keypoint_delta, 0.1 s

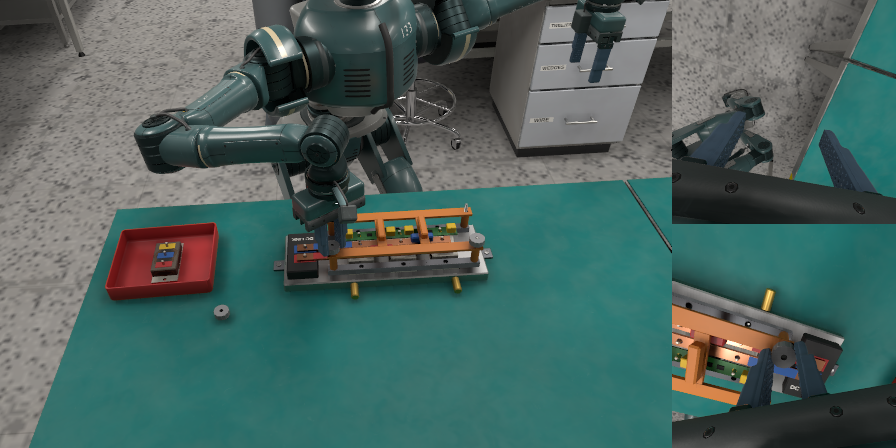R -37 686 713, 0 100 0, -83 0 -56, 24. L 484 574 1096, -3 100 -1, 11 -1 -99, 80. Base. Camera 780, -3 67 74, 100 4 0

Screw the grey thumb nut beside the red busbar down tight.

R499500499503499479501500524 L500500500 B500500500
